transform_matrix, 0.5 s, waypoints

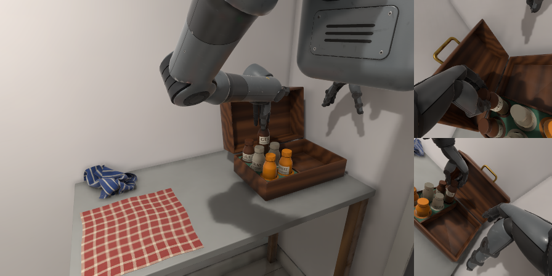R 322 -390 270, 0 0 -100, 100 0 0, 96, tips 17 -13 122, 29 106 124, 6 107 125, -18 107 121. L 499 -204 196, 0 -5 -100, -64 76 -4, 22, tips 16 -27 123, 25 -67 125, 6 -65 125, -14 -59 121. Camera -133 461 537, 77 -50 -40, -56 -83 -3
right matrix: 0.000 1.000 -0.001 0.322 1.000 0.000 0.000 -0.390 0.000 -0.001 -1.000 0.270; gripper: 0.096; thumb: 0.017 -0.013 0.122; index: 0.029 0.106 0.124; middle: 0.006 0.107 0.125; ring: -0.018 0.107 0.121
left matrix: -0.765 -0.644 -0.003 0.499 -0.643 0.764 -0.051 -0.204 0.035 -0.038 -0.999 0.196; gripper: 0.022; thumb: 0.016 -0.027 0.123; index: 0.025 -0.067 0.125; middle: 0.006 -0.065 0.125; ring: -0.014 -0.059 0.121

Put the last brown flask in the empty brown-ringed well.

right matrix: 0.000 1.000 -0.001 0.321 1.000 0.000 0.000 -0.390 0.000 -0.001 -1.000 0.270
left matrix: -0.765 -0.644 -0.002 0.500 -0.643 0.764 -0.051 -0.204 0.034 -0.038 -0.999 0.151; gripper: 0.008; thumb: 0.022 -0.056 0.112; index: 0.023 -0.044 0.117; middle: 0.006 -0.054 0.121; ring: -0.013 -0.059 0.120
